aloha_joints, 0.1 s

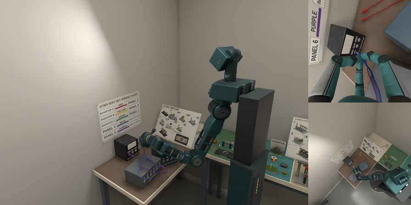R joints -52 16 108 -69 -69 -130, 516 254 155, 71 -12 -70, -69 11 -72, 1, tips 0 -1 144, 11 6 149, -11 6 149. Torso joints 632. Base. Camera -456 961 867, 72 -62 -31, -67 -75 -4
[-0.911, 0.287, 1.883, -1.210, -1.212, -2.263, 0.01, 0.000, -0.001, 0.144, 0.011, 0.006, 0.149, -0.011, 0.006, 0.149, 0.632, 0.000, 0.000, 0.000]

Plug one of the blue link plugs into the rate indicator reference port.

[-0.725, 0.233, 1.922, -0.945, -0.947, -2.404, 0.15, 0.000, 0.006, 0.140, -0.025, -0.010, 0.115, 0.025, -0.010, 0.116, 0.632, 0.000, 0.000, 0.000]
